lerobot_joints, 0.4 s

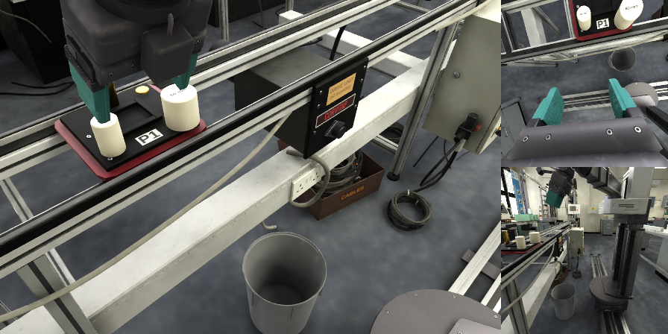R joints -58 68 68 -21 -77 60, 412 453 1025, 42 0 -91, 0 -100 0, 74. Torso joints 721. Camera 114 583 1206, 54 -49 -69, -68 -74 0
{"j1.pos": -57.8, "j2.pos": 67.7, "j3.pos": 67.7, "j4.pos": -21.1, "j5.pos": -77.1, "j6.pos": 60.2, "grip.pos": 79, "t1.pos": 721.0}

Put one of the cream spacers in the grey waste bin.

{"j1.pos": -51.2, "j2.pos": 81.3, "j3.pos": 81.4, "j4.pos": -23.9, "j5.pos": -72.0, "j6.pos": 55.0, "grip.pos": 79, "t1.pos": 721.1}
